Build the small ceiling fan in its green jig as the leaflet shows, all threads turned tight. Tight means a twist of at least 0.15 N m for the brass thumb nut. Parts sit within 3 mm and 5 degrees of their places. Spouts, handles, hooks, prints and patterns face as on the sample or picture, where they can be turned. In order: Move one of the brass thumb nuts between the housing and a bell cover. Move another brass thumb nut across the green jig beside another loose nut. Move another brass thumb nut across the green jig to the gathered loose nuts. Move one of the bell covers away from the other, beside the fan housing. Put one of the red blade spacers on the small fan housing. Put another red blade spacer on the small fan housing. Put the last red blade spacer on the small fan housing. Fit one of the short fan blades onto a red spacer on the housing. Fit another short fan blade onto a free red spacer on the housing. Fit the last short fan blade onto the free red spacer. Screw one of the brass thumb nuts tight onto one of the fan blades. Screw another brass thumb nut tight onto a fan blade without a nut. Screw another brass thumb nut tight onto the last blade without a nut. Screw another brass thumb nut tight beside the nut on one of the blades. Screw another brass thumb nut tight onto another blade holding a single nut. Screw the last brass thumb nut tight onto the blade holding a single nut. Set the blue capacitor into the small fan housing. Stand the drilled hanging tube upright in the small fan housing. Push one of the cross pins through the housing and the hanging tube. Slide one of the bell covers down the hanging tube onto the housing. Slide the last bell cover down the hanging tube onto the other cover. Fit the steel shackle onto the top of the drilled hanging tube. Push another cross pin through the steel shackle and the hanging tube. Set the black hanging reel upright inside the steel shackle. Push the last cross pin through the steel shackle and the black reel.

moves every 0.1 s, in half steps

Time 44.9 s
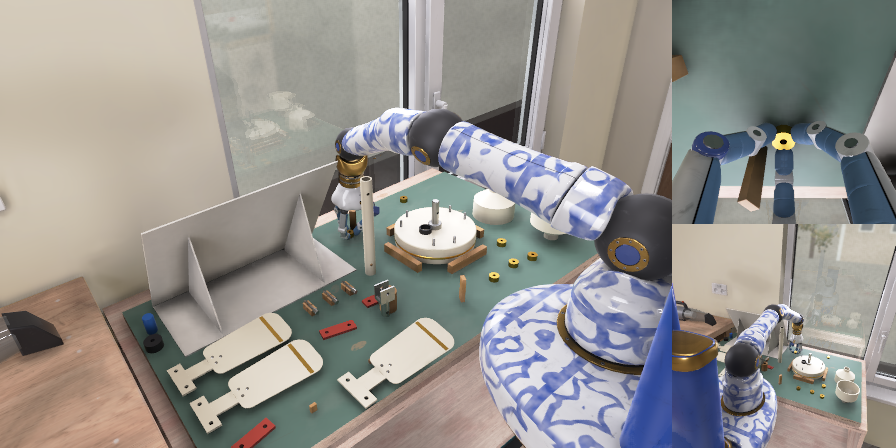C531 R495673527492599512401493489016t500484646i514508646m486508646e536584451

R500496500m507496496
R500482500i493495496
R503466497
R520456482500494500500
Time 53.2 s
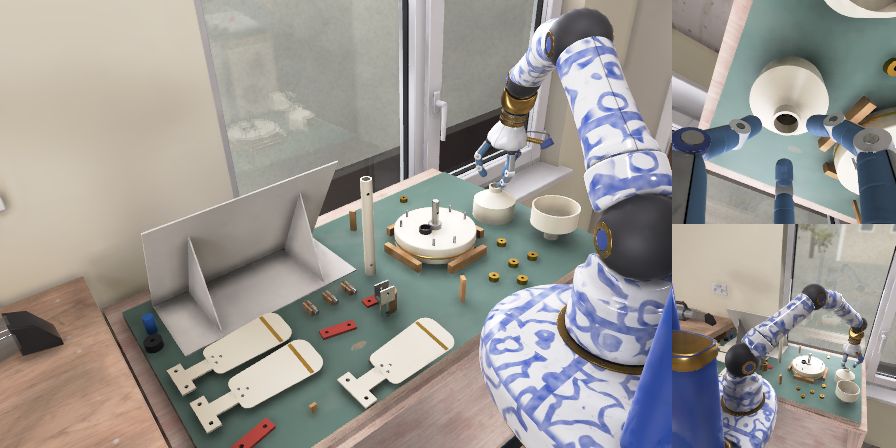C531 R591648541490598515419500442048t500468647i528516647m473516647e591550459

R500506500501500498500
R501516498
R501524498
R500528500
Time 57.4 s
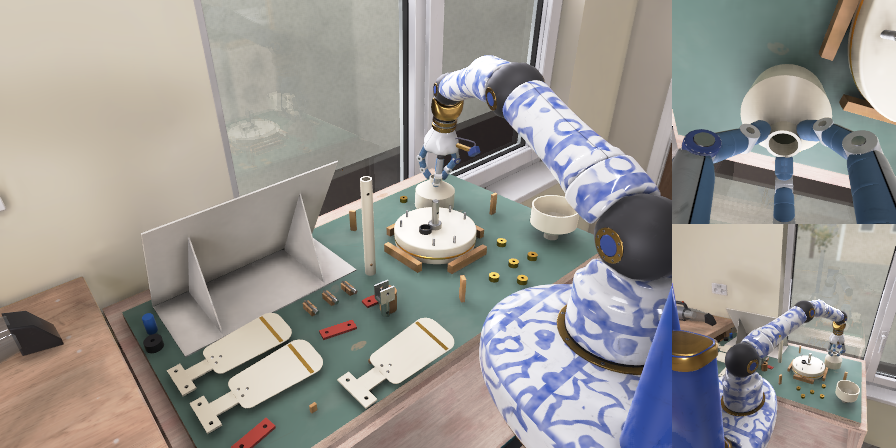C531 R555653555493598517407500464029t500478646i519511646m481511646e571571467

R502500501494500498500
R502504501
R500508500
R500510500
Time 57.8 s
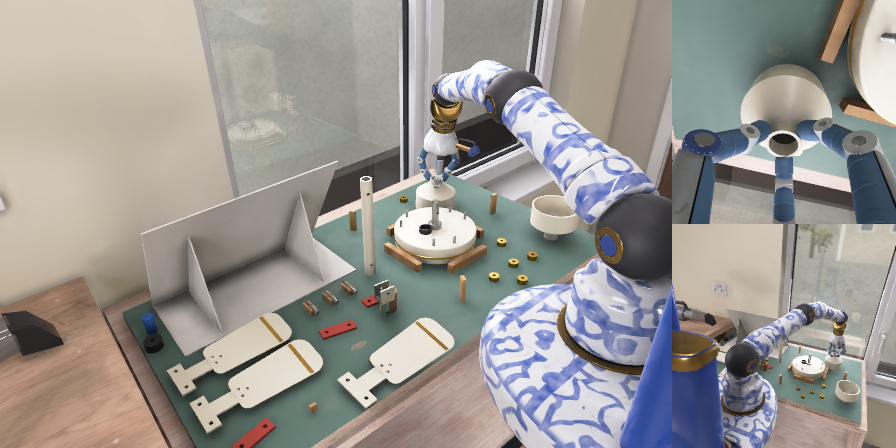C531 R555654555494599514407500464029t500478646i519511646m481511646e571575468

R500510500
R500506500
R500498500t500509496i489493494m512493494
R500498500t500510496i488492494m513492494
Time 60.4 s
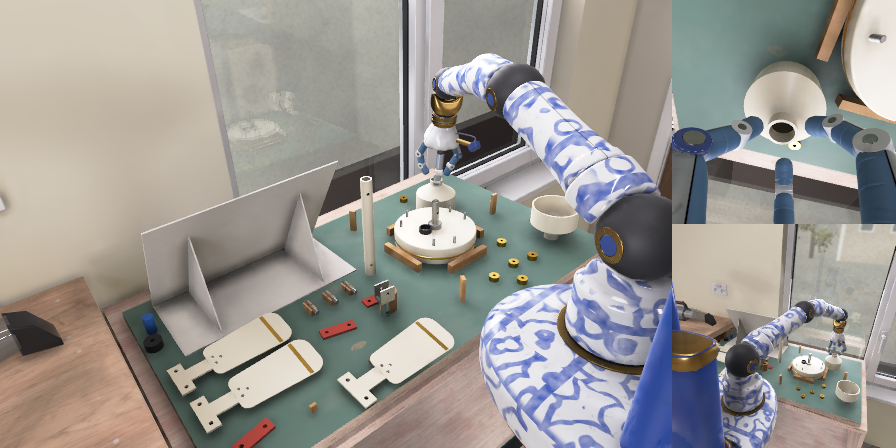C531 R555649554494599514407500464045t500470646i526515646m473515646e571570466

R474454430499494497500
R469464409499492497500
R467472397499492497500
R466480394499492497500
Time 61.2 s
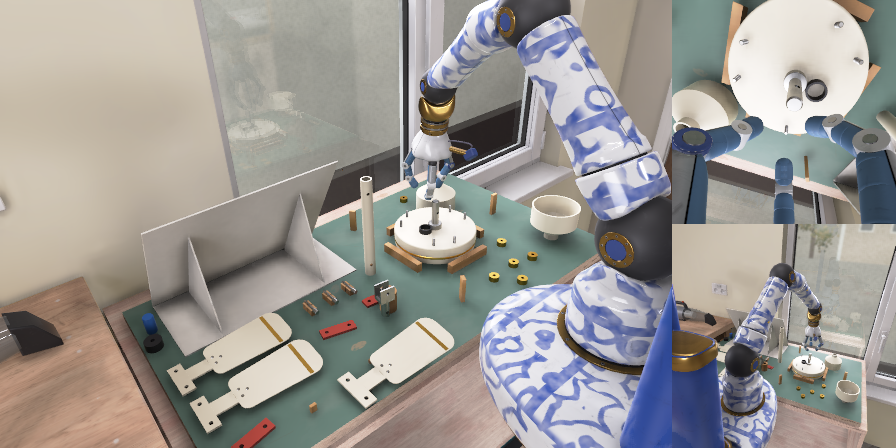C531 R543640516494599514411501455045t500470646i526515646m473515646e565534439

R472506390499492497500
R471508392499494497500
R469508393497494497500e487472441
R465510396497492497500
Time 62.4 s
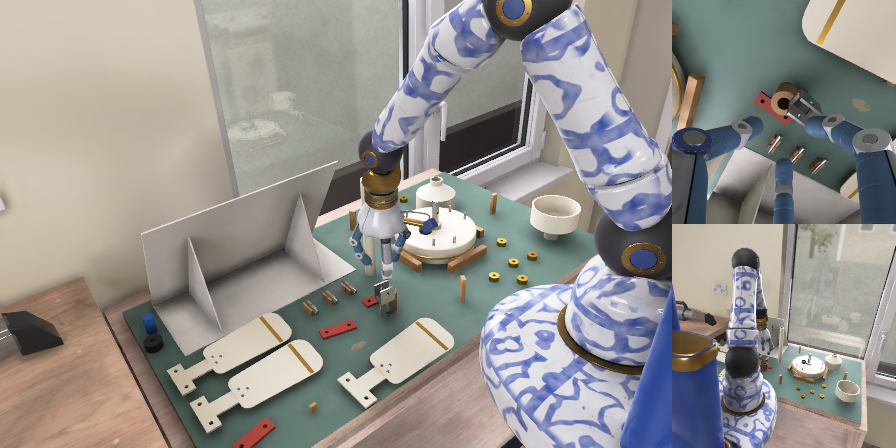C531 R508648452499599511419506442045t500470646i526515646m473515646e551526409

R420526430497494497500e444528472
R423530433499494497500
R432532439498496499500
R439532446498496499500
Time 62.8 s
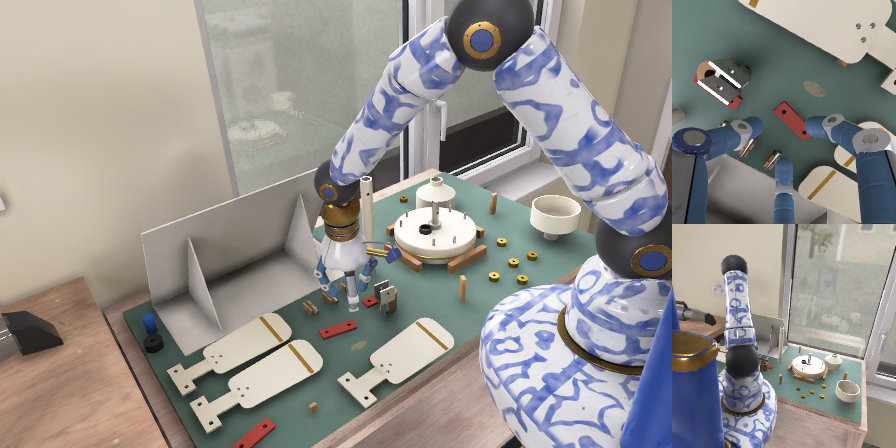C531 R492654437501599510421507439045t500470646i526515646m473515646e540533404

R450528457498496499500
R459526462498496499500
R467522470
R473516476498498499500
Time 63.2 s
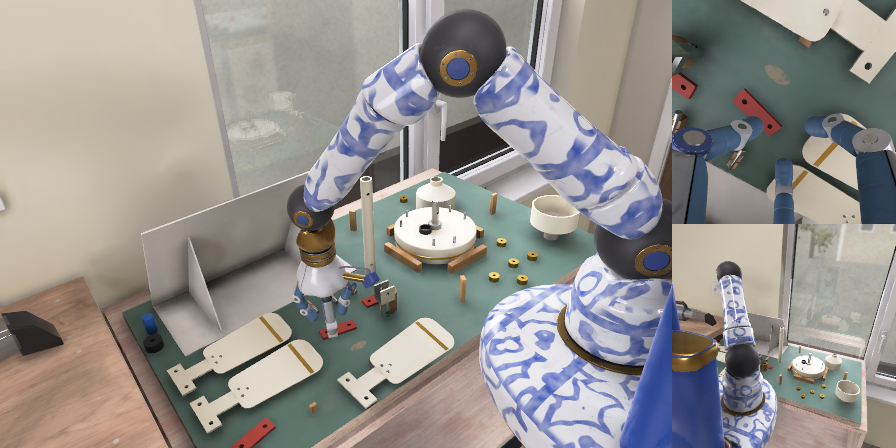C531 R483659430502600509423508437045t500470646i526515646m473515646e532538401

R485508488
R495504496
hold
hold
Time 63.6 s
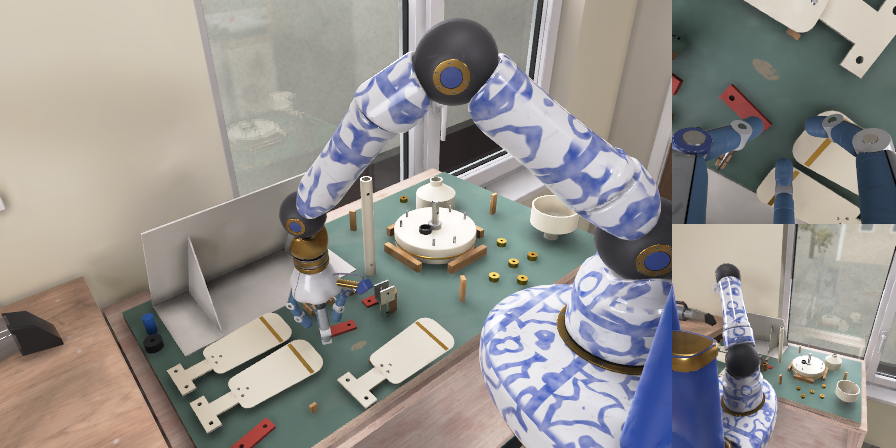C531 R480661427503600508423508436045t500470646i526515646m473515646e531540401

Rt500499500
Rt500492502i506504502m494504502
Rt500480505i521512505m480512505
Rt500460503i534519503m466519503
Rt500458499i534520499m466520499
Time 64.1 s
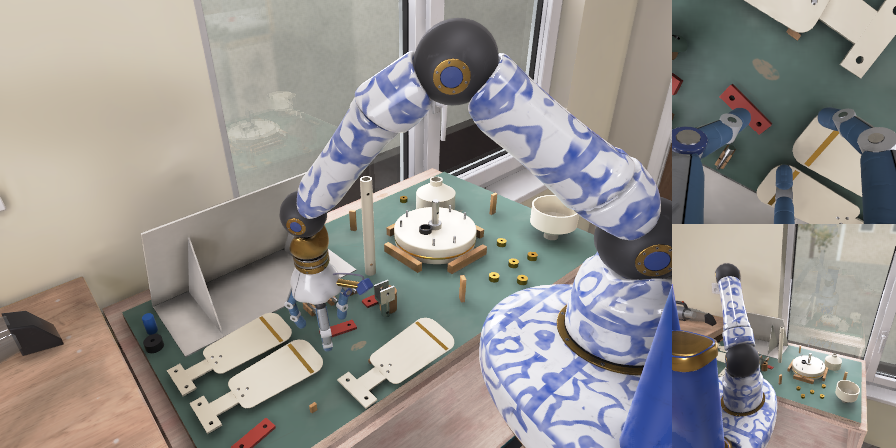C531 R480661427503600508423507436086t500449651i544526651m456526651e531540401

Rt500469495i527515495m473515495
hold
Rt500494498
hold
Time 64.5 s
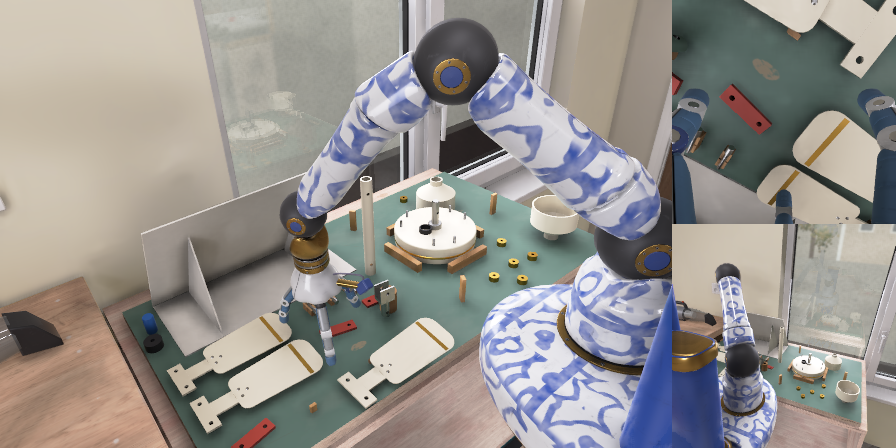C531 R480661427503600508423507436142t500419647i570540647m430540647e531540401

Rt500499500
hold
Rt500504500i497499500m503499500
R495500490t500510500i492496500m508496500
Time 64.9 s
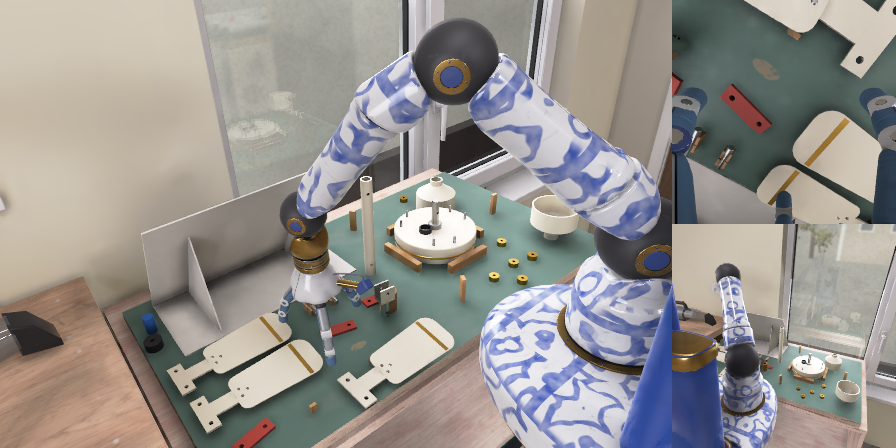C531 R480661427503600508423507436142t500418647i570540647m430540647e531540401

R488500480t500507501i497499501m503499501
R485500477500498500500t500506502i492495503m508495503
R487498478t500501500i498498500m502498500
R487498478500498500500t500506499i492495499m507495499
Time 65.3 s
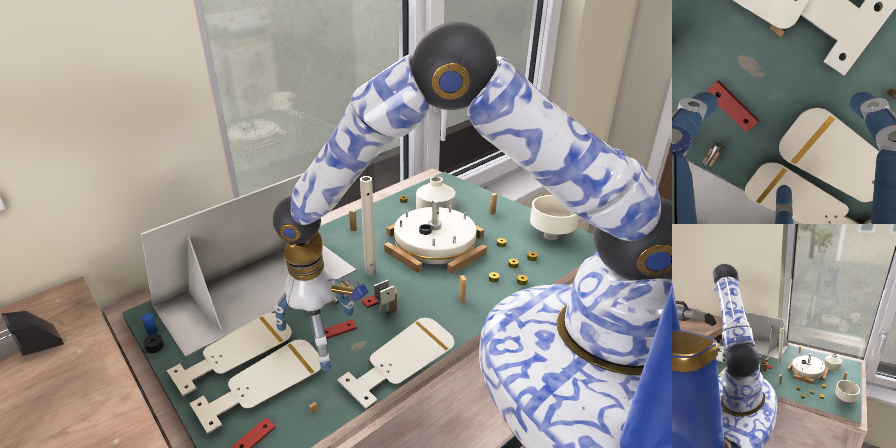C531 R478661423503600508424507436129t500427648i562536649m438536649e530541399

R486500475t500508498i494497498m506497498
R486502475500498500500t500509499i493496499m507496499
R487500478t500507500i497498500m503499500
R487500478498498499500t500506500i496498500m504498500
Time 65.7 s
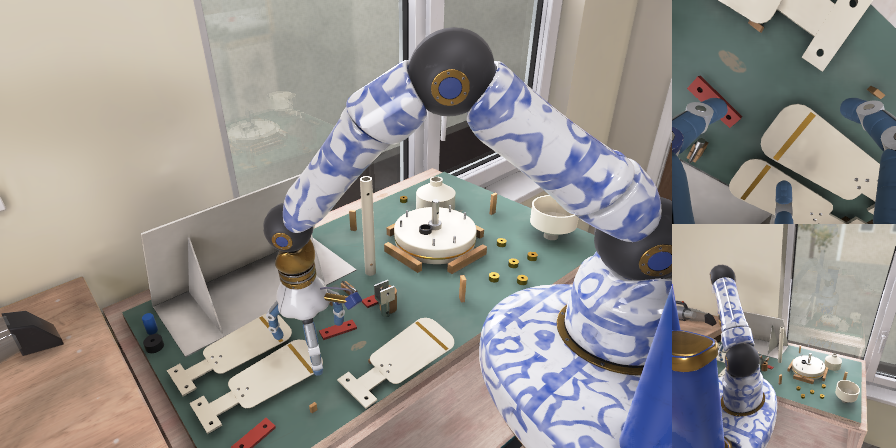C531 R475661418503600509425508435112t500436647i555532647m445532647e529542396

R488500476t500496500
R487500478t500501500i491495500m509495500
R485500477500498500500i497498500m502499500
R486500475t500505500i496498500m504498500
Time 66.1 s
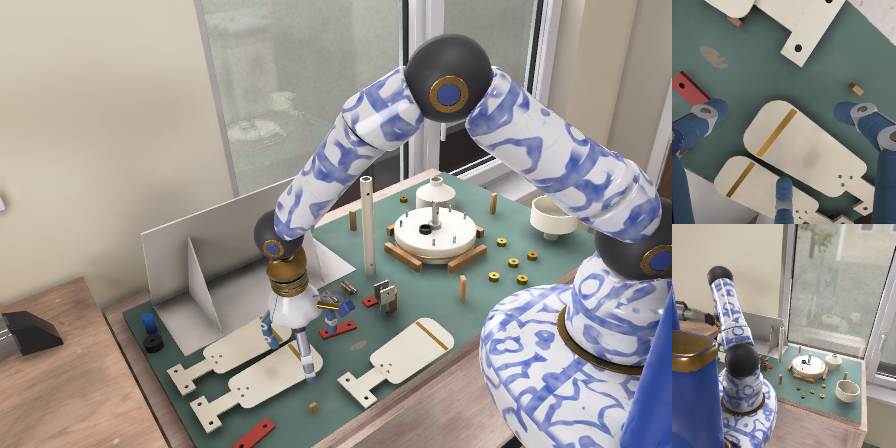C531 R472661413503600508425508434102t500438647i549528647m450529647e527543394

R488500476t500506500i496498500m504498500
R487500478500498500500t500509500m504498500
R487500478t500506500i496498500m504498500
R487500478498498499500t500502500i496498500m504498500
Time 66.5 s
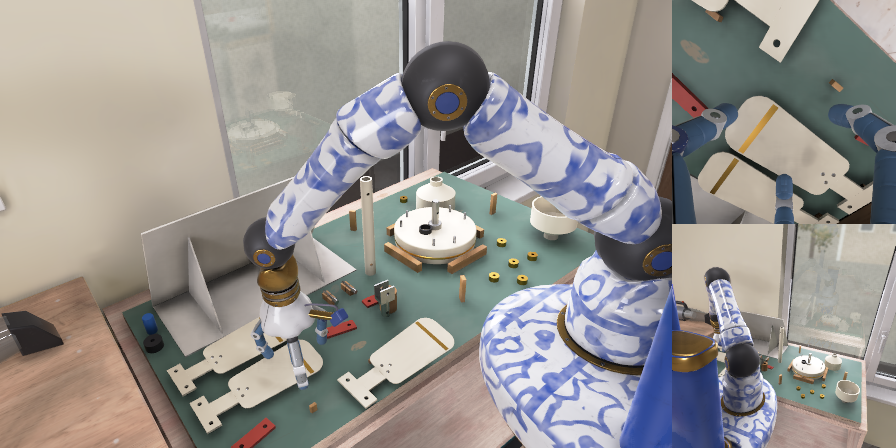C531 R469661408503600508426508433091t500446647i546527647m454527647e526544391

R487500478t500503500i496497500m504497500
R488500476t500507500i496497500m504497500
R488500476500498500500t500505500i496497500m504497500
R487502478t500505500i496498500m504498500e492510482
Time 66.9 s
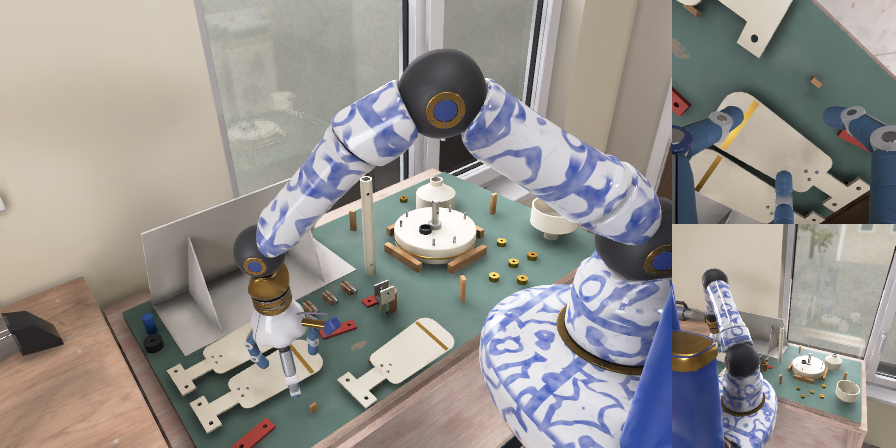C531 R466661403504600507427508432080t500451647i541524647m458524647e525546390

R487502478t500505500i496498498m504498499
R487500478500498500500t500505499i496498496m504498497
R487500478t500505497i496498495m504497496
R487502478498498499500t500505495i496498495m505497494
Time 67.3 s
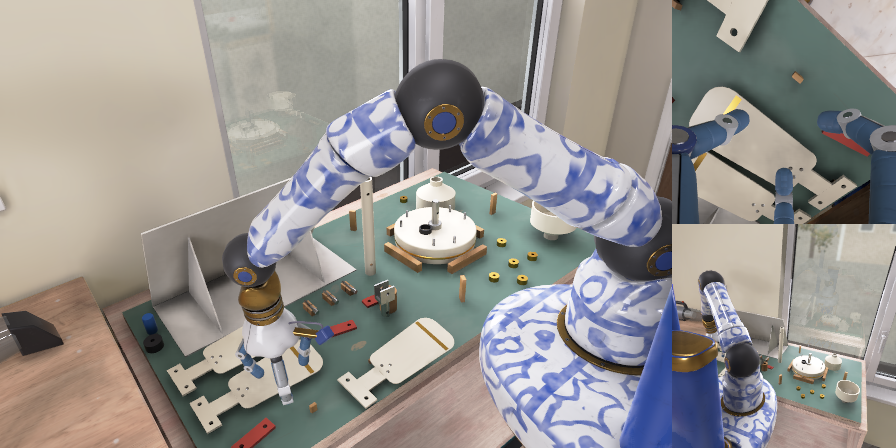C531 R464662398504600507428508431069t500457646i536521643m463521644e523548386

R487502478t500505494i495497494m505497494
R488500480501498498500t500505494m504498494
R486500480500498500500t500505494i496498494m504498494
R489502479500498500500m503498495
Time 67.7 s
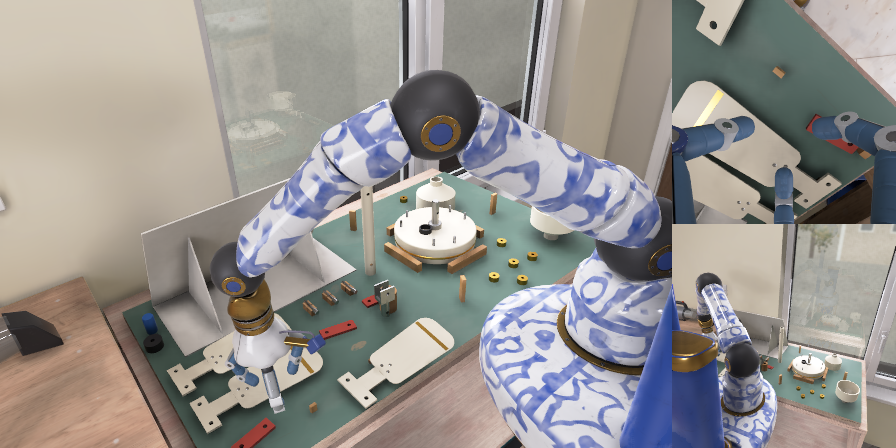C531 R461662394505600507429508430057t500463639i531518638m469518638e522550384

R490504481t500502497i496498495m504498495
R490502481500498500500t500501498
R488502482t500502497i496497498m504498498
R489504483498498499500t500503497i497498500m503498500
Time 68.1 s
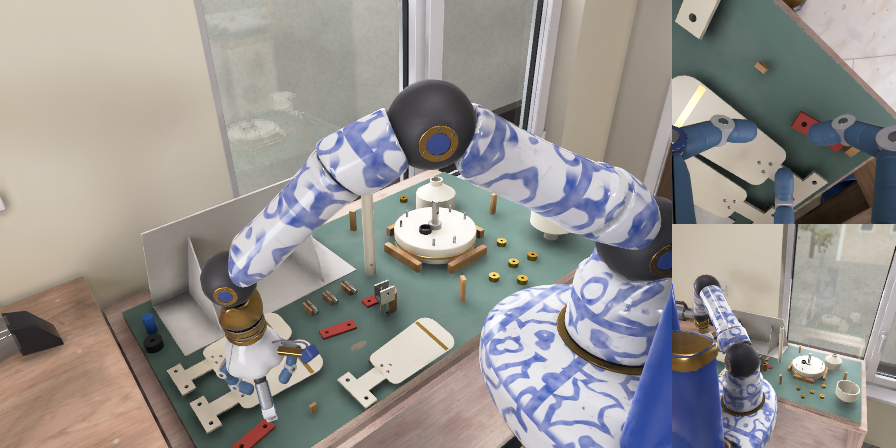C531 R458663389504600507430508430048t500466634i527516632m473516632e521552383

R491506484t500504498i496498500m504498500
R492506486t500504499
R492506486500498500500t500503500
R492508488t500503500
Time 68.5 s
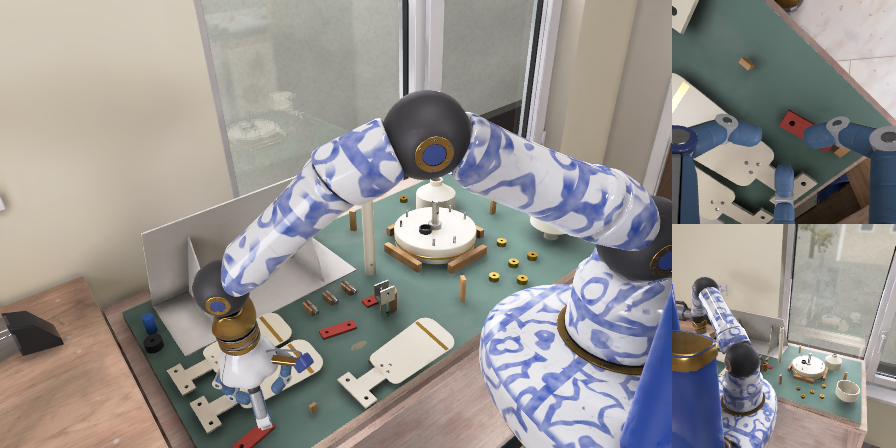C531 R457664386505600507430508429040t500470632i523514632m477514632e519554381

R495512490
R498518495t500503499i497498499m503498499
R498520499t500501500i500499500m500500501
R500516500
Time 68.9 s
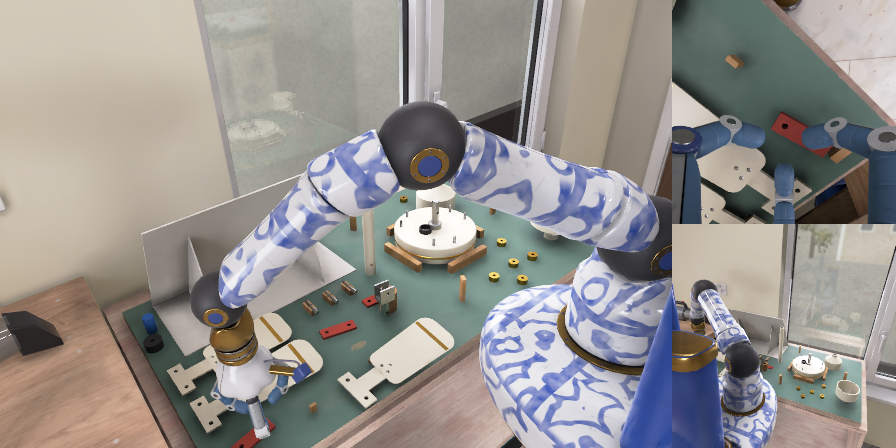C531 R456667385505600507431508428036t500473632i522513632m478513632e518557381

Ri501501501
Rm499500500
hold
R499500502
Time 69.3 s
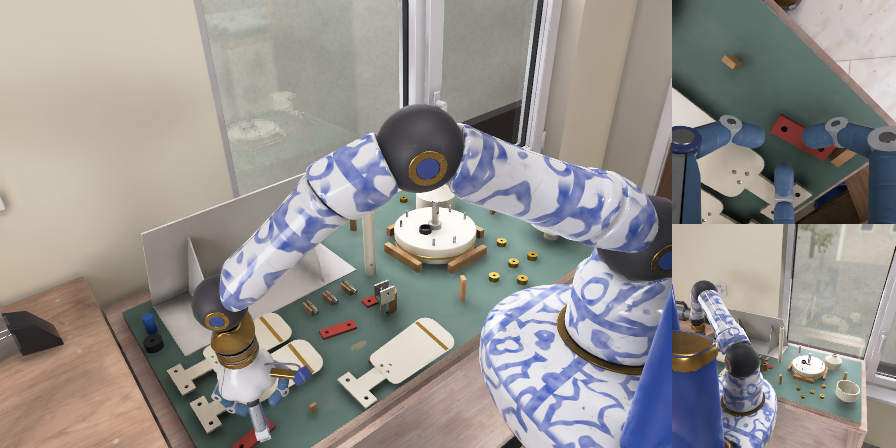C531 R456669385505600507431508428037t500473632i522513633m477513633e518557381

R499510502
R500522500
R500530500
R500532500
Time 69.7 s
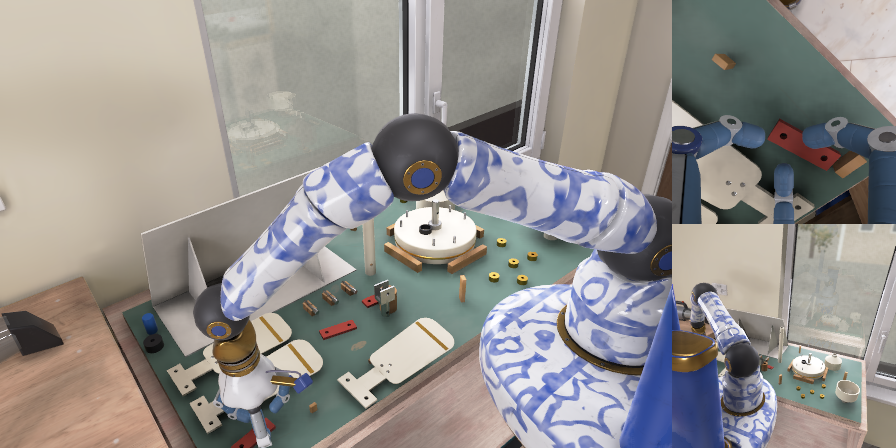C531 R456673385505600507431508428037t500473632i522513633m477513633e516560381

R500526500
R500518500
R500510500
hold
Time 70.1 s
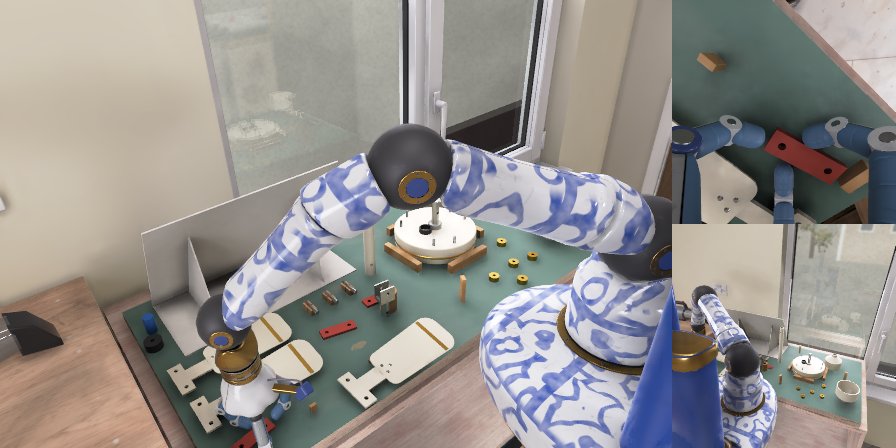C531 R455677385505600507431508428037t500473632i522513633m477513633e515563381

hold
Rt500506500i495497500m505497500
Rt500511500i490494500m510495500
Rt500512500m510494500
Rt500500499i498499498m502499498
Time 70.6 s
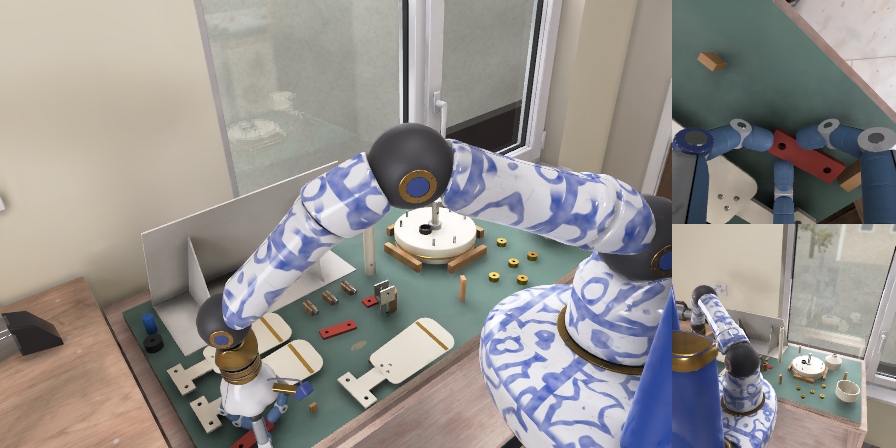C531 R455676385505600507431508428025t500481634i518510635m482510635e515563381

Rt500499498i496498495m505498495
Rt500501496i493497493m507497493
Rt500502498i494497496m506497496
hold
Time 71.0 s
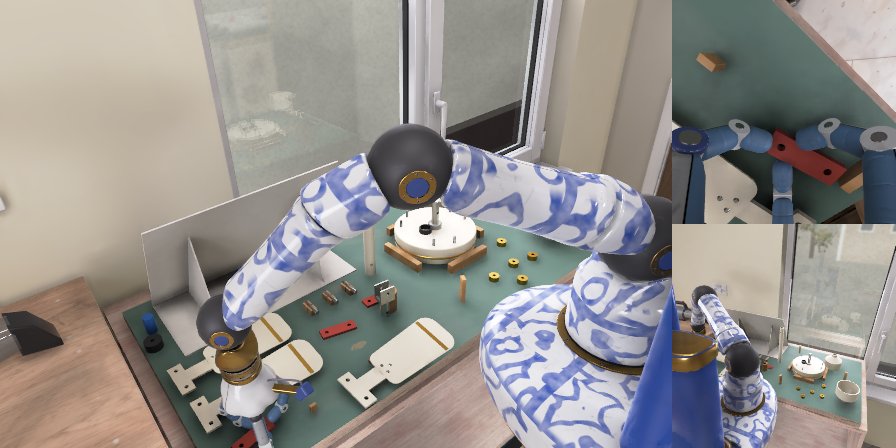C531 R455677385505600507431508428025t500480631i519509632m481509632e515563381

hold
R500486500m506499497
R501470503500498500500
R509458514501496503500
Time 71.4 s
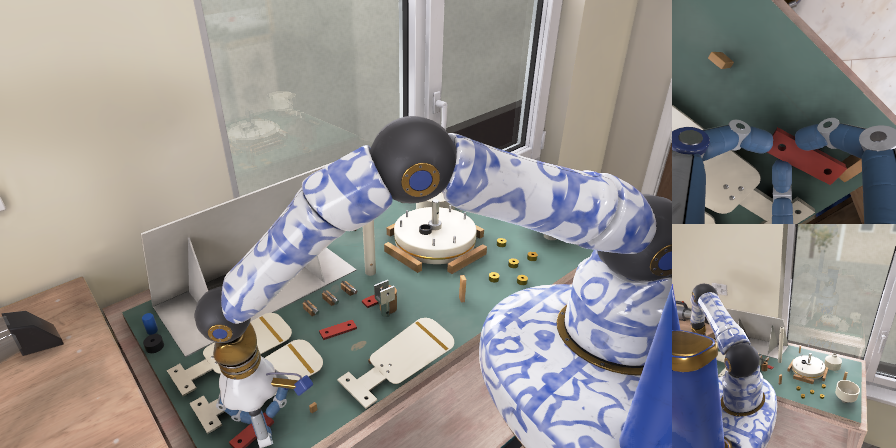C531 R456673385505600507431508428024t500481631i518509632m481509632e516561381

R520456531500494504500
R535456554501494509500
R545462571503492510500
R552466581503492510500i493499497m507499497e541440531
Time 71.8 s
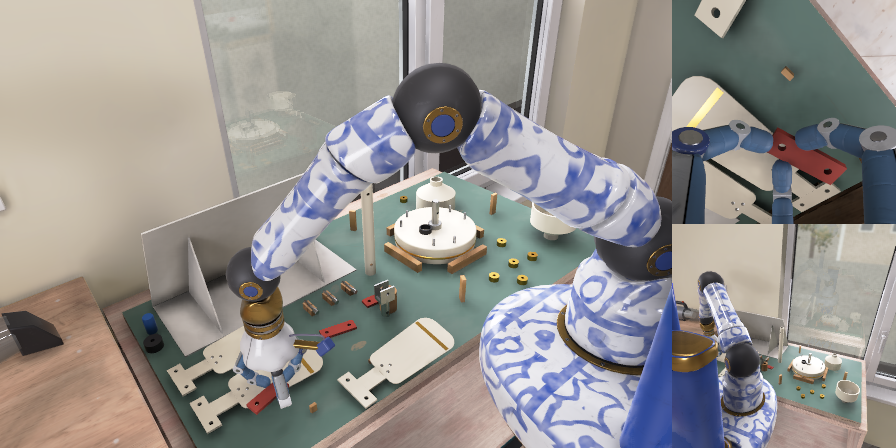C531 R463664398497600508435505424024t500481631i518509632m481509632e523548386

R556470586503492508500
R558474589503492508500
R561476591503492508500t500501500i493499496m507499496
R562478589504492506500
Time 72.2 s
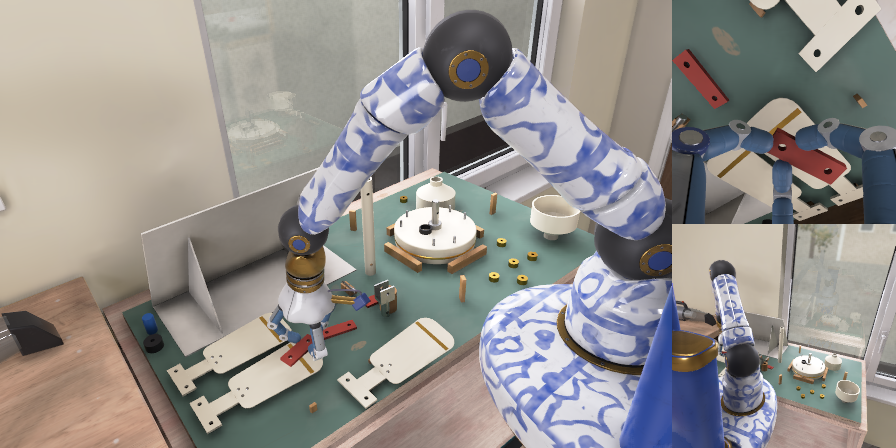C531 R474659414491599510439502421024t500481631i518509632m481509632e533537395

R563478587504492506500
R564480583502492505500
R567480582503492503500
R569482583503492503500
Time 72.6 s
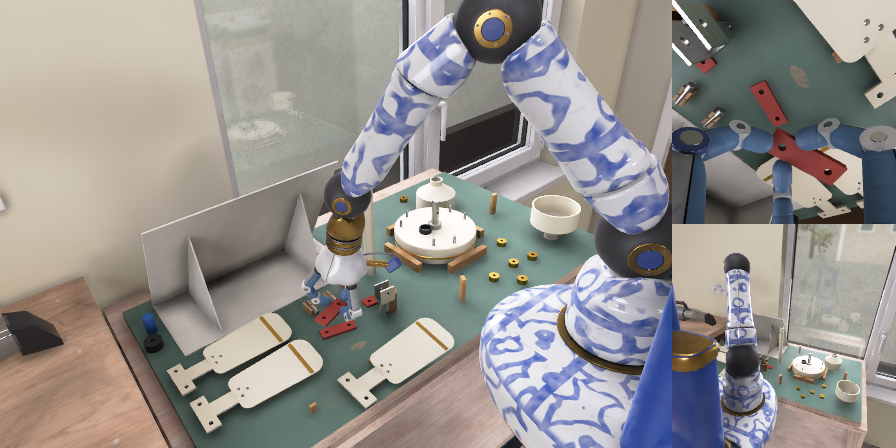C531 R490655435486598512444502417024t500481631i518509632m481509632e543530405

R570484583503492503500
R571484582503494503500
R572486580504494501500m507500496
R573490578504494501500
